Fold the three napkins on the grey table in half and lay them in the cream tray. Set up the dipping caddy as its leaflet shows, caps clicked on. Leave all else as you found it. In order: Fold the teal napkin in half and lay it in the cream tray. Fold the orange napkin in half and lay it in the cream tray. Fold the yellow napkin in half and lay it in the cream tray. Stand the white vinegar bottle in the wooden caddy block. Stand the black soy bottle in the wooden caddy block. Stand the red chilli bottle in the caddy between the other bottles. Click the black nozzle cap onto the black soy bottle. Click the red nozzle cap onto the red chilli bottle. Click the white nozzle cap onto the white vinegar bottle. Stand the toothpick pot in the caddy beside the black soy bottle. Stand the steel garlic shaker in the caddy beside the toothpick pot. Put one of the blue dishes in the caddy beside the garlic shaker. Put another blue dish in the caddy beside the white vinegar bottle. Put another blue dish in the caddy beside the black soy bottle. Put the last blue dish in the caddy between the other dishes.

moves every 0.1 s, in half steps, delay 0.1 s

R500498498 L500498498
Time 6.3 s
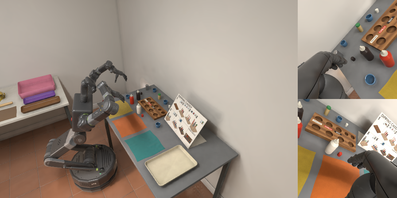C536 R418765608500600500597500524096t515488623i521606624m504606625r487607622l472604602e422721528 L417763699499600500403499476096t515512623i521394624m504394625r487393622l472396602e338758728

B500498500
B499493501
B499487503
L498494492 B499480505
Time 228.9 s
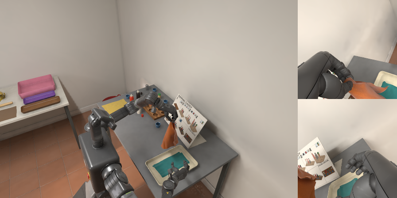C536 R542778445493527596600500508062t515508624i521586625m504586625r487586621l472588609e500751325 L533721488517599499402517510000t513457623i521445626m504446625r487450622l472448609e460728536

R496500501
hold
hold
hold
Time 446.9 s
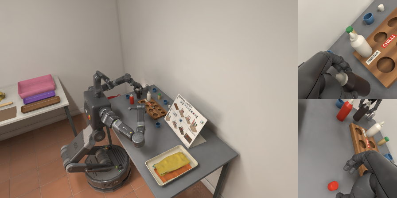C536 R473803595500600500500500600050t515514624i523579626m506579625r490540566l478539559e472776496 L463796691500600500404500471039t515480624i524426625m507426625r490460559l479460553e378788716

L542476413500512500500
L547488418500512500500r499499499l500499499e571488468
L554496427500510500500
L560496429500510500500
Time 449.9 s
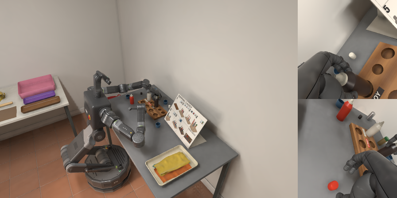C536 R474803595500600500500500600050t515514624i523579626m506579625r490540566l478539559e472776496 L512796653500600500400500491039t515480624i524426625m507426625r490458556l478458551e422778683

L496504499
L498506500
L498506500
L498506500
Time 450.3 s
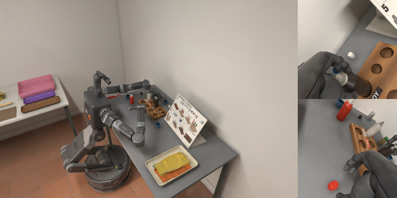C536 R474803595500600500500500600050t515514624i523579626m506579625r490540566l478539559e472776496 L511797652500600500400500491039t515480624i524426625m507426625r490458556l478458551e421779683

L496506501
L496508501
L496508501
L498508500
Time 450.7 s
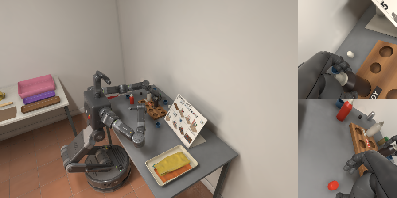C536 R474803595500600500500500600050t515514624i523579626m506579625r490540566l478539559e472776496 L511799652500600500400500491039t515480624i524426625m507426625r490458556l478458551e421780684

L498508500
L498506500
hold
L496498501
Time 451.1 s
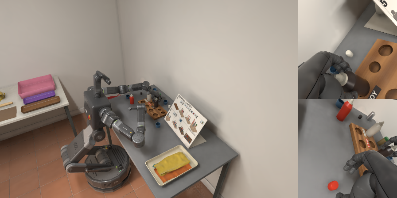C536 R474803595500600500500500600050t515514624i523579626m506579625r490540566l478539559e472776496 L511801652500600500400500491039t515480624i524426625m507426625r490458556l478458551e421781684

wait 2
L498498500t501490498i499506499m500506498r500499500
Lt501500500i500501500m500501500r500500499
Lt500501500i500499500m500499500r500501500
Lt500501500i500498500m500498500r500501500
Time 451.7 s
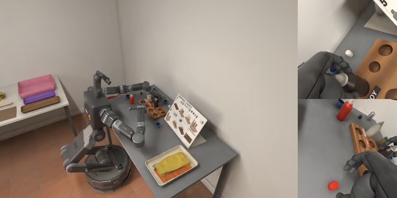C536 R474803595500600500500500600050t515514624i523579626m506579625r490540566l478539559e472776496 L511801652500600500400500491042t516482624i524426625m507425626r490458556l478458551e421781684

L496500501t500501500i500497500m500497500
Lt500502500i500497500m500497500r500499500
Lt500508500i500492500m500492500r500501502l500502503
Lt500507500m500494500r500501506l500501503
Lr500501504l501502506
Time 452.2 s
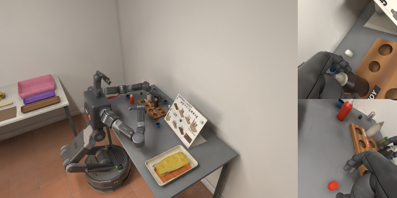C536 R474803595500600500500500600050t515514624i523579626m506579625r490540566l478539559e473776496 L511802652500600500400500491049t516485624i524421626m507421626r490459556l478458551e421781684

L498496500r500500503l501501503
L498494500r500499504
L498490500l500500502
L496480501t499501500i500499500m500498500e503484503
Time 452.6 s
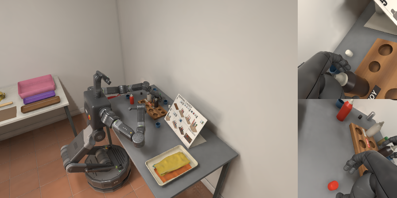C536 R474803595500600500500500600050t515514624i523579626m506579625r490540566l478539559e473776496 L511801652500600500400500491058t516490624i524416625m507417625r490459563l479460556e421781684

L496468501r500500502
L494454501t500502500i500498500m500497500l500500502
L490442500r500501501
L472434502t500503500i500497500m500498500
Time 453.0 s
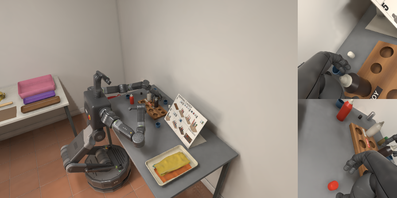C536 R474803595500600500500500600050t515514624i523579626m506579625r490540566l478539559e473776496 L511796652500600500400500491061t515491624i524415625m507415625r490459565l478460558e421778684

L446434506
L425448512t500502500m500498500
L418470518l501501500
L415490525t500502500i500498500m500498500
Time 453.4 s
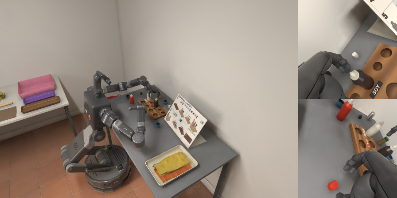C536 R474803595500600500500500600050t515514624i523579626m506579625r490540566l478539559e473776496 L501784654501600500400501491066t515494624i524413625m507413625r490460566l478460559e417775691

L415500533
L410502538498498502500t500502500m500498500
L407500543e438516555
L406502545500496502500i499499500
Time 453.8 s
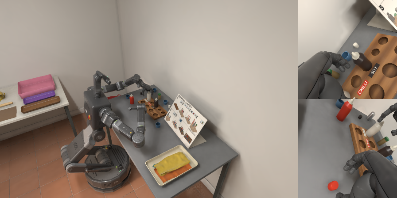C536 R474803595500600500500500600050t515514624i523579626m506579625r490540566l478539559e472776496 L485784660501600500400500490070t515496624i524411625m507411625r490460566l479461559e407780701

L406502545t500501500
L405504543500496502500i500499500
L408502539498496500500e421498548
L407508535498494500500e411492550
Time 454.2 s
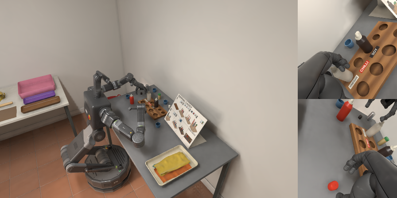C536 R474803595500600500500500600050t515514624i523579626m506579625r490540566l478539559e472776496 L469784668501600500401501488071t515496624i523410626m507410625r490460566l479461559e397782708

L403518532500494502500e406498545
L408534526500494502500t500499500i500501500m500501500
L424544519
L447552510498496502500t500498500
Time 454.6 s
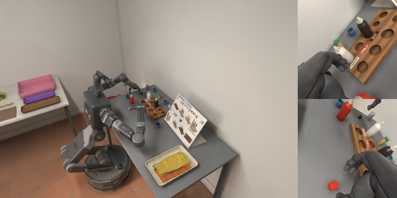C536 R473803595500600500500500600050t515514624i523579626m506579625r490540566l478539559e472776496 L452788675501600500401501484071t515496624i524410626m507410625r490460566l479461559e379782717

R498498500 L470554503t500491500i500504500m499504499r500500499l500499499
L486552501t500499500i499500500m500501500r499500500l500500501
L494546499t500493500i500504500m500504500r500500499l500500499
L496534499t500502500i500501500m500501500r500500501l500500501
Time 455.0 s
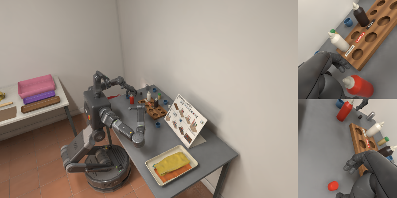C536 R473803595500600500500500600050t515514624i523579626m506579625r490540566l478539559e473776496 L445798676500600500402500482063t515491624i524413626m506413625r490460565l479461559e369787718

L496522499
L496512501
hold
hold
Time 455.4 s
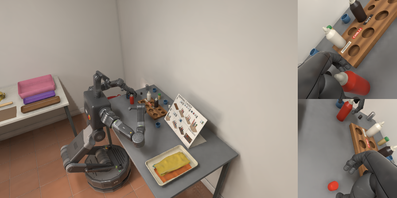C536 R473803595500600500500500600050t515514624i523579626m506579625r490540566l478539559e473776496 L444804676500600500402500483063t515492624i524414626m506414625r490460566l479461560e366790718

hold
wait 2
L500498498
hold
L500498498
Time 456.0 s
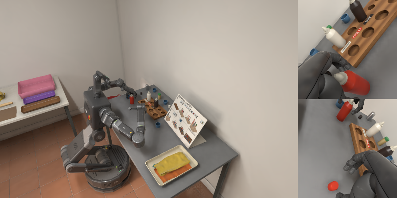C536 R473803595500600500500500600050t515514624i523579626m506579625r490540566l478539559e473776496 L444804676500600500402500483064t515493624i524414626m506414625r490460566l479461560e366790718

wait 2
L500498500t500499500
Lt500494500i500502500m500503500r500500499l500500499
Lt500498500m500502500r499500500l501500500
L498498500t500494500i500507500m500507500r499500500l501500500
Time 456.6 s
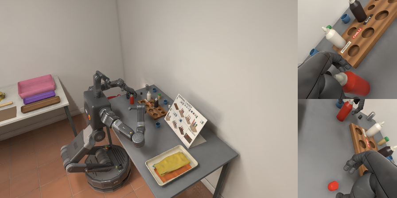C536 R473803595500600500500500600050t515514624i523579626m506579625r490540566l478539559e473776496 L445804676500600500402500483062t515491624i524414626m506415625r490460566l479461560e366790718

Lt500490500i500512500m500511500r500500501
Lt500489500i500512500m500512500
Lt500490500i500507500m500506500
Lt500494499i500503499m500502499r500500499l500500499
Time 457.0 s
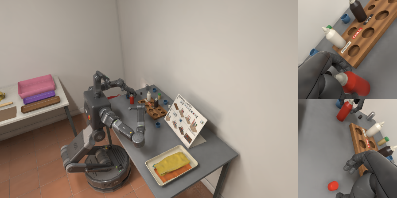C536 R473803595500600500500500600050t515514624i523579626m506579625r490540566l478539559e473776496 L445804676500600500402500483041t515482625i524426626m506426625r490460567l479461560e366790718

Lt501486497i499506498m500506498r500500497l500500497
Lt502480495i499510498m500509497
L498494500r500500497l501500497
L500488500t501480495i499512498m500512497r500500497l501499497
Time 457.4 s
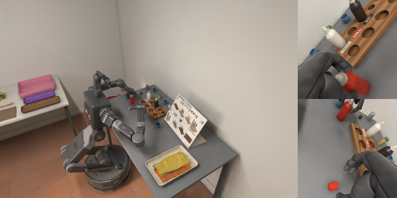C536 R473803595500600500500500600050t515514624i523579626m506579625r490540566l478539559e473776496 L445804676500600500402500483039t515480624i524426625m506425625r490460564l479461557e366790718

L500476500r500500497
L503466497r500500497l500500498
L519454492r500500497l500500498
L537448484500498500500
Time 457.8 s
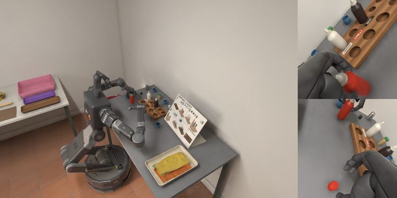C536 R473803595500600500500500600050t515514624i523579626m506579625r490540566l478539559e473776496 L445801676500600500402500483038t515480624i524427625m507426625r490460561l479460554e368788718

L562456474500494500500
L579470468500492500500t502479495r500499498l500499498
L588484462500490498500
L590490462502490498500
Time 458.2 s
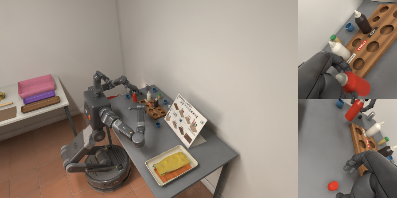C536 R474803595500600500500500600050t515514624i523579626m506579625r490540566l478539559e473776496 L456793672499600499402499480038t515480624i524427625m507427625r490460558l479460552e383785715

L590494462502490498500r499499499l500499499
L589496466500490500500
L587496477500490498500
L581498488500490498500r500498499
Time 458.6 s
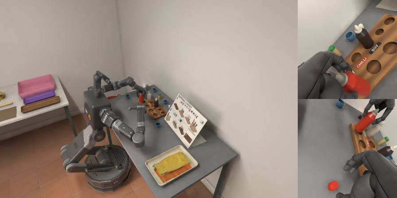C536 R474803595500600500500500600050t515514624i523579626m506579625r490540566l478539559e473776496 L476792663499600500404499472038t515480624i524427625m507427625r490459556l478458551e403782703

L577498506502492498500
L576498518500494498500e533480474
L573500527500494498500e528480477
L565502527e524484480
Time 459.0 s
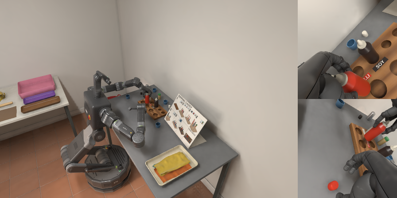C536 R474803595500600500500500600050t515514624i523579626m506579625r490540566l478539559e473776496 L489792663499600500405499468038t515480624i524427625m507427625r490457556l478458551e410780698

Re500494500 L550508522
L535512519
L519510512
L508510507
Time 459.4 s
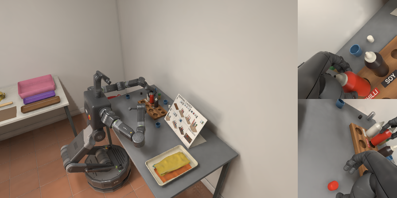C536 R474803595500600500500500600050t515514624i523579626m506579625r490540566l478539559e472775496 L501794668499600500406499467038t515480624i524427625m507427625r490457556l478458551e414777695

hold
hold
hold
hold
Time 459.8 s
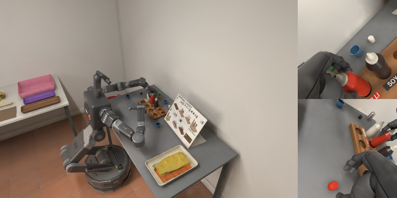C536 R474803595500600500500500600050t515514624i523579626m506579625r490540566l478539559e472775496 L502796668500600500406500467038t515480624i524427625m507427625r490457556l478458551e414778694

hold
hold
L497496503
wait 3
L498500500
L498502502
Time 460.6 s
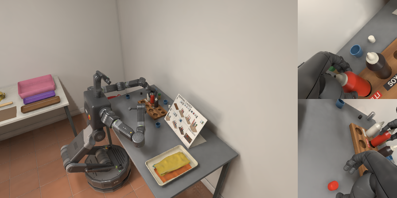C536 R474803595500600500500500600050t515514624i523579626m506579625r490540566l478539559e472775496 L502796668500600500406500467038t515480624i524427625m507427625r490457556l478458551e413778695

L498504502
L498504502
L498504500
L496506501
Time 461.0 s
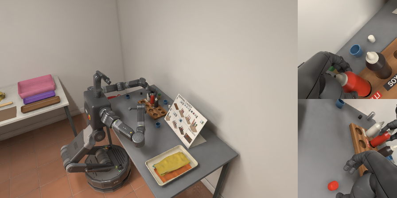C536 R474803595500600500500500600050t515514624i523579626m506579625r490540566l478539559e472775496 L502797668500600500406500467038t515480624i524427625m507427625r490457556l478458551e413778695

L496506501
L496506501
L498506500
L498508500
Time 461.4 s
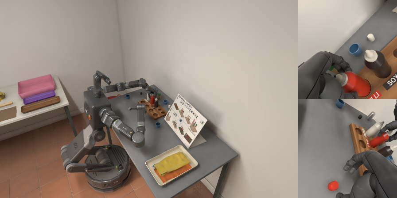C536 R474803595500600500500500600050t515514624i523579626m506579625r490540566l478539559e472775496 L502799669500600500406500466038t515480624i524427625m507427625r490457556l478458551e413780695

L498510500
L498508500
L496506501
L496502501
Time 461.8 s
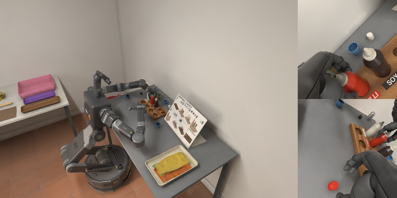C536 R474803595500600500500500600050t515514624i523579626m506579625r490540566l478539559e472775496 L502801669500600500406500467038t515480624i524427625m507427625r490457556l478458551e412781695

hold
L498498500
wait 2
Lt501489498i499505499m500505499
Lt500499500i500500501m500501500
Lt500501500i500499500m500499500
Lt500501500i500498500m500498500
Lt500501500m500498500
Lt500502500i500497500m500497500
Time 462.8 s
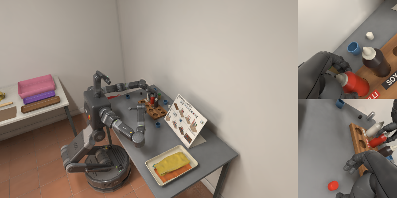C536 R474803595500600500500500600050t515514624i523579626m506579625r490540566l478539559e472775496 L502801669500600500406500466043t515483624i524425626m507424625r490457556l478458551e412781695

Lt500508500i500492500m500492500r500501504l500501503
Lm500493500
Lt500505500r500502507l501502506
Ll500501503
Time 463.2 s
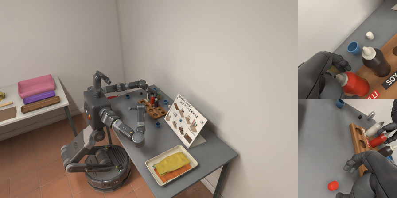C536 R474803595500600500500500600050t515514624i523579626m506579625r490540566l478539559e472775496 L502802669500600500406500466057t515489624i524418626m507417625r490458559l478459553e412781695

Lr500499503
Lr500500502l500500502
L498496500r500500502
L498492500
L496482501i499499500m500499500r500501501l501500502
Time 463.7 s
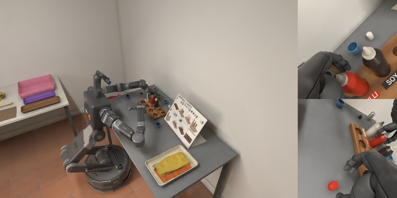C536 R474803595500600500500500600050t515514624i523579626m506579625r490540566l478539559e472775496 L502801669500600500406500466058t515490624i524417626m507417625r490459564l478460557e412781695

L496470501r500501501
L496454501
L497440503l500501501
L488430513t500499500i500501500m500501500
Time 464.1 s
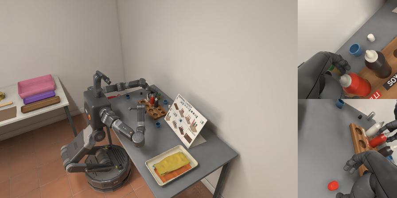C536 R474803595500600500500500600050t515514624i523579626m506579625r490540566l478539559e472775496 L502797669500600500406500467059t515490624i523416626m507416625r490460566l479460559e413779695

L473430528
L459444548t500497500
L450468562t500491500i500504500m499504500r500500499l500499498
L444492570t500499500i500501500m500501500r500499500l500499500e448504550
